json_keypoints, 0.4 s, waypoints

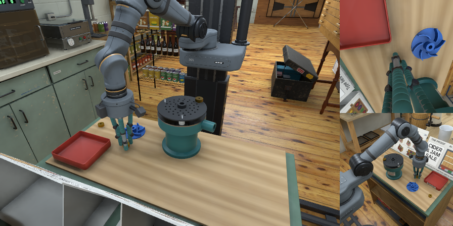R 613 -123 855, -1 0 -100, -82 -57 0, 24. Base. Camera 1078 255 1334, -78 -34 -52, -38 92 -2
{"arm": {"points": [613.4, -123.2, 975.2, 631.0, -110.5, 855.1, 594.6, -135.5, 855.2]}, "base": [0.0, 0.0, 0.000]}

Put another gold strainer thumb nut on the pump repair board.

{"arm": {"points": [614.7, -122.3, 963.2, 629.0, -112.3, 843.2, 600.3, -132.2, 843.2]}, "base": [0.0, 0.7, 0.000]}
